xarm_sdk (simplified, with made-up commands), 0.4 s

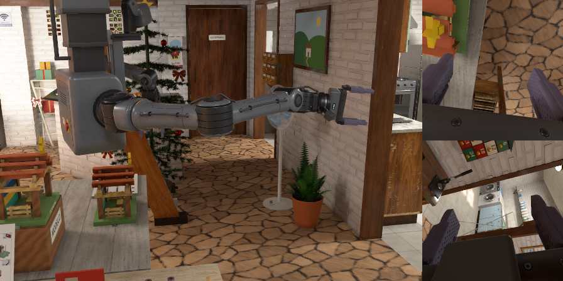R 754 -559 1452, 87 -49 -9, 3 -14 99, 94. L 372 429 1197, -1 1 -100, 95 -30 -1, 94. Base. Camera -305 -1535 1692, 44 86 -25, 89 -46 -1
right.set_servo_cartesian([754.2, -559.4, 1451.6, 95.5, -6.1, 59.9])
right.set_gripper_position(850)
left.set_servo_cartesian([371.6, 428.6, 1197.4, -179.4, -0.3, 72.3])
left.set_gripper_position(850)
base.move(0.0, 0.0, 0.0)

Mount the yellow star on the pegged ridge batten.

right.set_servo_cartesian([753.7, -559.5, 1451.3, 95.5, -6.1, 60.0])
left.set_servo_cartesian([386.3, 423.8, 1176.5, -180.1, -0.2, 72.3])
